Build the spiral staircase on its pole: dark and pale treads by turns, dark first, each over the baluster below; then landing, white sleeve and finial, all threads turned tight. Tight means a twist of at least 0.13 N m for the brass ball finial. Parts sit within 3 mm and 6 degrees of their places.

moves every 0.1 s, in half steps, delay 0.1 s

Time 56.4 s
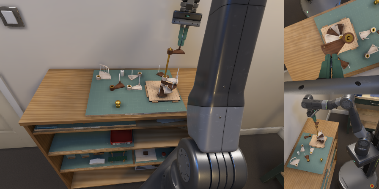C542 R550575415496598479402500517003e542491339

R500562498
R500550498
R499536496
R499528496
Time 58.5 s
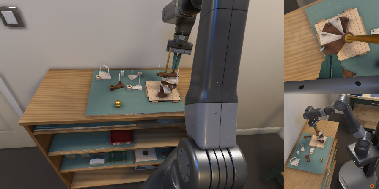C542 R550603415496598479402500517003e541497349

hold
hold
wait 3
R502478514
R503460530
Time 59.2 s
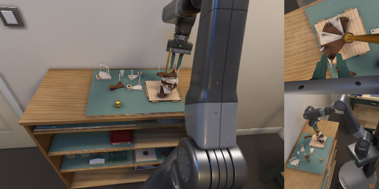C542 R550603415496598479402500517020e541497349

R494472536500498500500
R478494534
R447506524
R421508510
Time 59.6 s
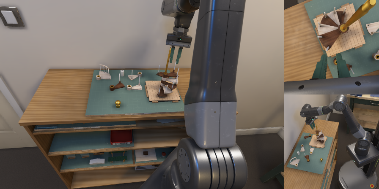C542 R547599423496598479401500517020e539500353

R397508492502502500500
R385510480502506500500
R385520468500508500500
R396532463500508502500
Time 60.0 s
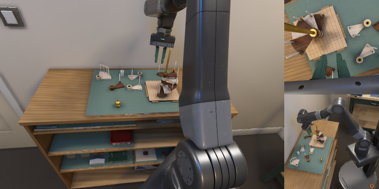C542 R528601422497598479402500518020e532500352

R417544466500508502500
R440550470500508500500
R468554481500506500500
R488554492
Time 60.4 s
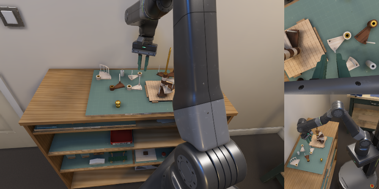C542 R508611415495598479403501525020e522502352

R499558496500502502500
R500556498
R500548498
R500534498
